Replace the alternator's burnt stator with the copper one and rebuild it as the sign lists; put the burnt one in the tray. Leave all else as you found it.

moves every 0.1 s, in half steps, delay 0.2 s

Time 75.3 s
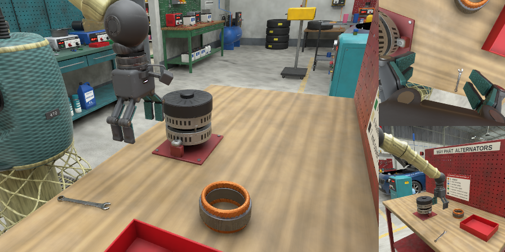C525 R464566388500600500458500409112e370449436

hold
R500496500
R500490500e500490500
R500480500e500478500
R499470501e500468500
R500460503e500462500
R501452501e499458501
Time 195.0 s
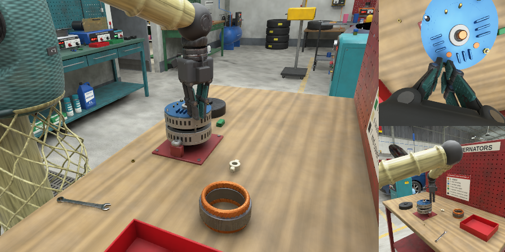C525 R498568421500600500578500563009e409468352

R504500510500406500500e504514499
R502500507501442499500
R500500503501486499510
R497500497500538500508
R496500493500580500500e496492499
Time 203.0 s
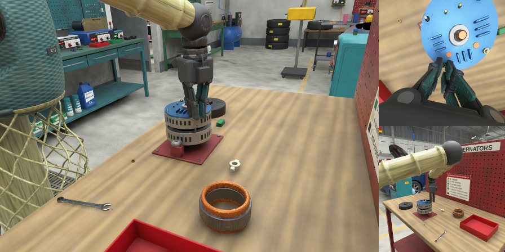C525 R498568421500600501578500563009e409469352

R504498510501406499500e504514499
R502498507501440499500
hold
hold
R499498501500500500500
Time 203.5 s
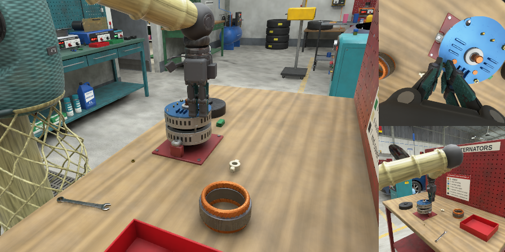C525 R499568422500600501524500597009e410472351

hold
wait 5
R497496500500542500508
R496496496500584500500e494488500
R493496493500602500500
R491500492500604500500e493488499
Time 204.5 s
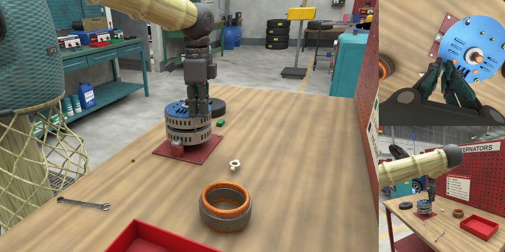C525 R498568422500600501544499590014e409470351

R490500496500604500500e493482502
R489500497500604500500e494482503
R489498500500602500500e496482504
R490498502500602500500e497480506
R492498503500600500500e500480508
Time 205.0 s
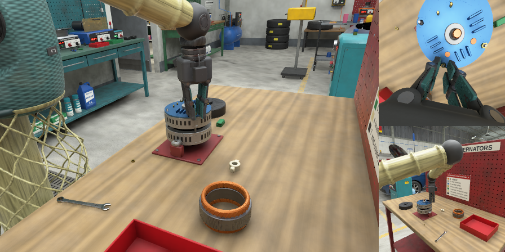C525 R496568421500600501597499525017e408467352

R492500503499600501500e500480508
R490500504500594500500e500478511
R493500504500558500500e500484508
R497498503500514500489e501498501
R504498499499462501500
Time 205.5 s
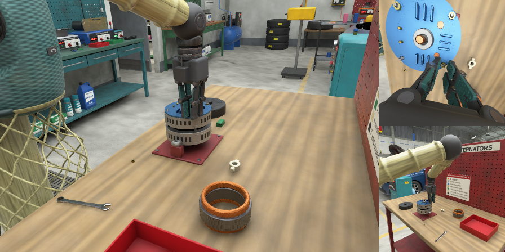C525 R493568421501600500574500433017e407460354

R507500496499420501500e500520492
R507500498500402500500e500526489
R508500500500398500500
R509500503500396500500e503518494
R510500504500396500500e504526493
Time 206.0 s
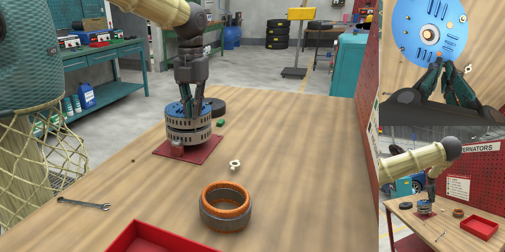C525 R495568420500600500598500480009e407464352

R509500506500396500500e506524494
R509500508500396500500e507518498
R507500510500396500500e507520498
R504500513500398500500e504516499
R503500511500406500500e504514499
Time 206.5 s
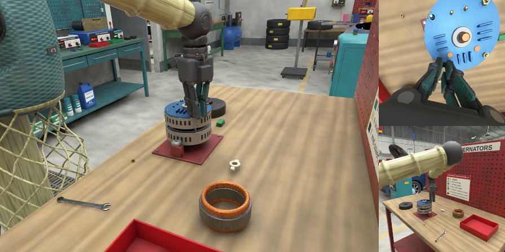C525 R498568421500600500572500570009e409470351

R500500508501440501500
R499500504501484501508
R496500499501538499500
R496500496501580499500e493488499
R496498493500600500500e493488499
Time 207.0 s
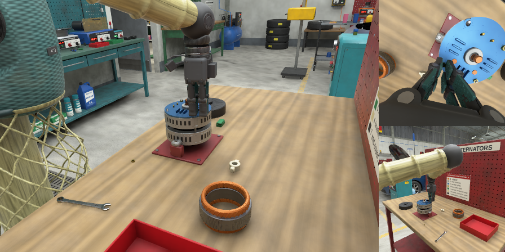C525 R498568422499600500525500597011e410471352

R493500493500604500500e493488499
R491498494500604500500e492482500
R489498497500604500500e493480502
R489498500500604500500e496480504
R489500500500602500500e496480504
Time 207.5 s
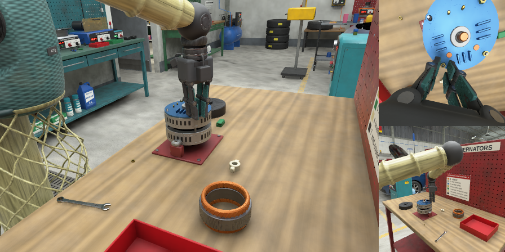C525 R497568421500600501590500543017e408468351

R490498502500600500500e497482506
R490500504500600500500e499478510
R492498506500594500500e500478511
R496498504500558500500e502486507
R500498503500514500489
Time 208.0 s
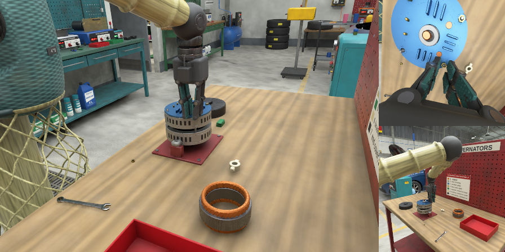C525 R494568421501600500587500451017e407462353

R503500497499462501500
R507500496499420501500e500520492
R507500498500402500500e500528489
R508500500500400500500
R508500500500398500500e504522493
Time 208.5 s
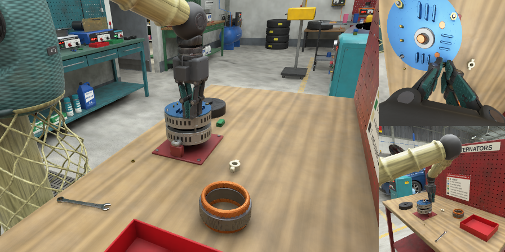C525 R494568421500600500589500455009e407462353

R509500503500396500500
R509500506500394500500e504520496
R507500507500394500500e506522497
R507500510500396500500e506520497
R506500511500398500500e507516498
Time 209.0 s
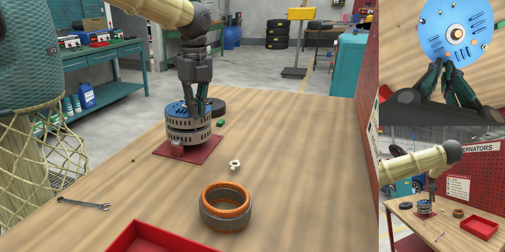C525 R497567421500600500583500555009e409469352

R503500511500406500500e504514499
R502500507500442500500
R500500506500480500500
R500500503
R500500503503500500500
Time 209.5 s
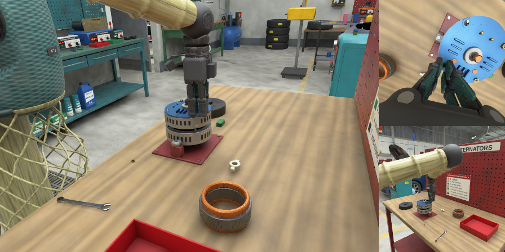C525 R498567422500600500526500597009e410471352

hold
hold
R497500497500542500508
R496500493500584500500e496492499
R493500493500602500500e494492497
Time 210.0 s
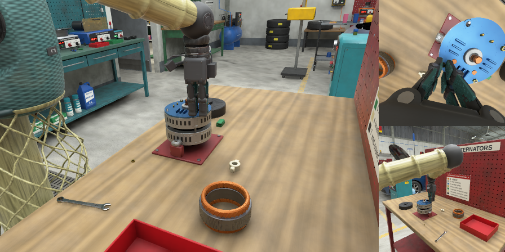C525 R498567422500600501527499596009e409471352

R493500493500604500500e494486500
R491500494499604499500e494480503
R490498499499604499500e494482503
R489498500500602500500e494482503
R489498500500602500500e494476506
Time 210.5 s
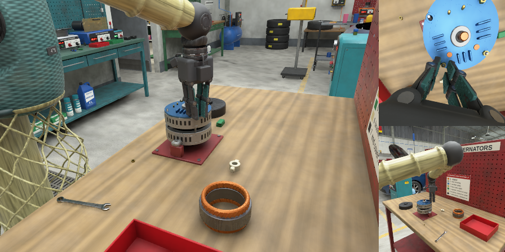C525 R497568420500600500590500543017e408468351

R490498502500602500500e496476507
R490500504500600500500e499480507
R492500506500592500500e500480508
R494498506500560500500e502486507
R499498501500514500489
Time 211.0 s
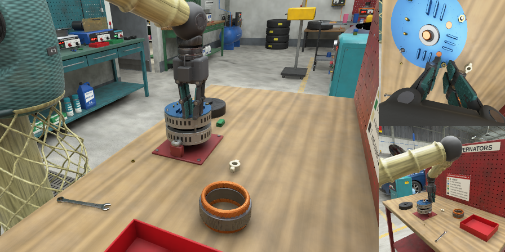C525 R494568421500600500588500452017e407462353

R504500499500462500500
R507500496500420500500e500520492
R507500498500402500500e501526490
R508500500500400500500
R509500503500400500500e504520496
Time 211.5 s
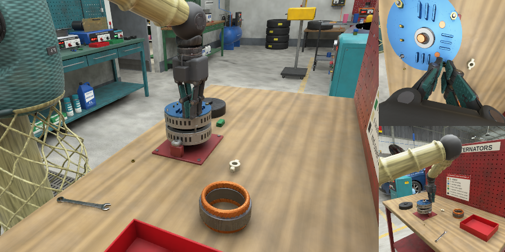C525 R495568420500600500593500464009e407464352

R510500504500396500500e504520496
R509500506500396500500e506520497
R507500507500396500500e506518497
R507500510500396500500e506520497
R504500510500398500500e507518498
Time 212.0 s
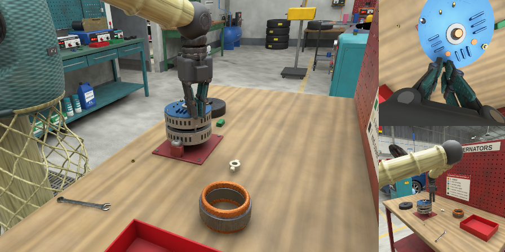C525 R497567421500600500583500555009e408469351

R503500511500406500500e504514499
R500500508500442500500e501508499
R499500504500486500508
R496500499501538499500
R494500494501580499500e494492497
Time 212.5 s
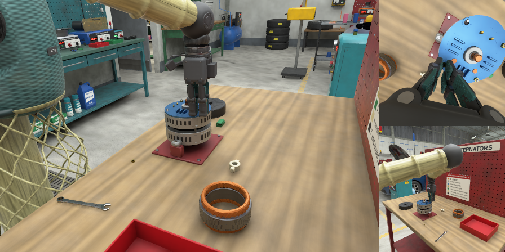C525 R499567422500600500525500597009e410471352

R494498492500598500500e493486499
R493500493500602500500e494486500
R491500497500604500500e493482502
R490498499500604500500e493482502
R490498499500604500500e494482503
